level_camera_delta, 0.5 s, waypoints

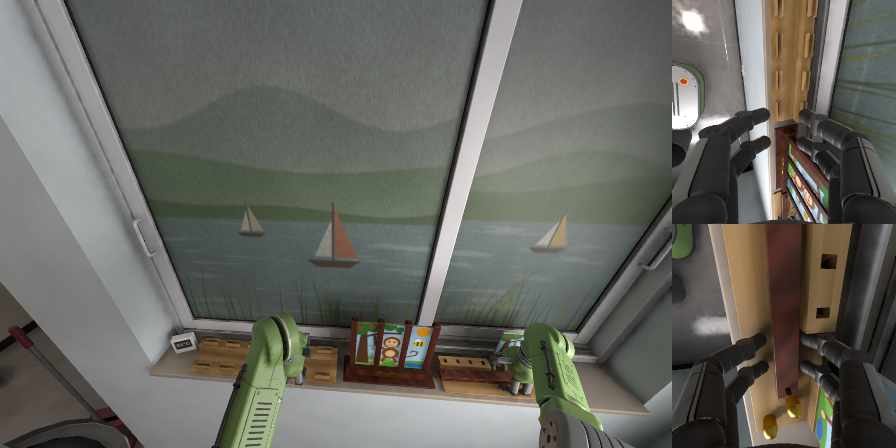R 548 780 429, 1 98 20, 6 -20 98, 38, tips 19 -27 146, 18 27 147, -18 27 146, -18 -27 147. L -102 597 374, 3 91 42, 7 -42 90, 31, tips 19 24 147, 18 -24 147, -18 -24 146, -18 24 147. Base. Camera 1707, 0 45 89, 100 0 0

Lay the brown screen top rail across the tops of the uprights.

R499501500500500500474t500510499i500489497m500489499r500513498 L500500500499500500501t500500500i500499500m500500500r500500500 B501500500
